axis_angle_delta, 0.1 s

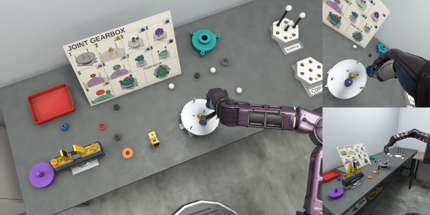R 571 -100 194, 0 -1 -100, 99 -15 0, 8, tips 12 30 104, 20 52 105, 5 49 105, -9 35 47, -18 35 42. Base. Camera 281 173 1207, 31 -9 -95, -29 -96 0

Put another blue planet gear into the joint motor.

position: 1.2 3.8 -2.6; rotation: 0.02 -0.02 -1.00 10.0; gripper: 0.0; thumb: 0.1 1.2 -0.4; index: -0.1 -0.6 -0.2; middle: 0.0 -0.5 -0.2; ring: 0.0 0.0 0.0; little: 0.0 0.0 0.0
base: 0.0 0.0 0.0
